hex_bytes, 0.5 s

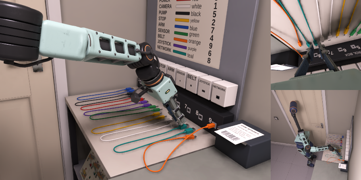R 154 356 734, 51 82 27, -46 0 89, 21. Base. Camera 405, 0 33 94, 100 -1 0

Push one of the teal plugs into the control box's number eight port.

8357F292C7CA7D57CED8C800800800
